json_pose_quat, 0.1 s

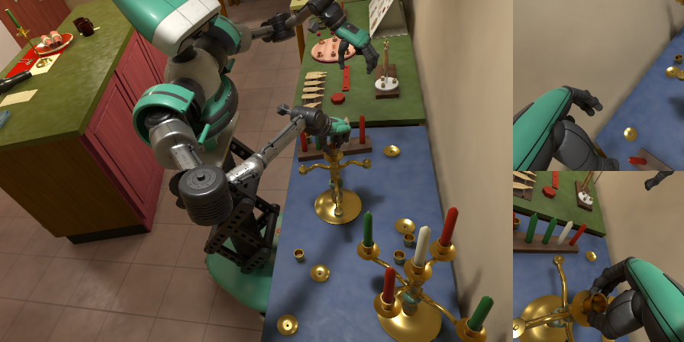R 410 -73 283, -1 0 -100, 53 85 0, 21, tips 12 28 124, 24 63 125, 5 66 125, -10 43 56, -22 42 51. L 479 166 399, 1 1 -100, -94 35 0, 73, tips 14 -3 124, 24 -91 126, 6 -91 125, -10 -40 66, -22 -39 59. Base. Camera 503 -862 1022, -29 65 -70, 96 20 -22
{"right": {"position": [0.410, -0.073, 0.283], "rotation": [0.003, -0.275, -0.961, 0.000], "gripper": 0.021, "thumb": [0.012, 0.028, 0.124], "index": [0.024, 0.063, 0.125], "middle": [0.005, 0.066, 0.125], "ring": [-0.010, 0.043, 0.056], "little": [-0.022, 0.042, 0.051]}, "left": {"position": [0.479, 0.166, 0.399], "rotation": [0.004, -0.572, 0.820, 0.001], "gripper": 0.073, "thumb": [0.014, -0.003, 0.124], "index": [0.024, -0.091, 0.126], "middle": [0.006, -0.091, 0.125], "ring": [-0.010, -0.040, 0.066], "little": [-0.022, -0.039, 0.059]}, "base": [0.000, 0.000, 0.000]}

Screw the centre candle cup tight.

{"right": {"position": [0.411, -0.074, 0.282], "rotation": [0.003, -0.282, -0.959, 0.001], "gripper": 0.006, "thumb": [0.021, 0.051, 0.117], "index": [0.022, 0.052, 0.122], "middle": [0.005, 0.054, 0.121], "ring": [-0.011, 0.043, 0.056], "little": [-0.021, 0.042, 0.051]}, "left": {"thumb": [0.015, -0.002, 0.124], "index": [0.024, -0.092, 0.126], "ring": [-0.010, -0.041, 0.066]}}
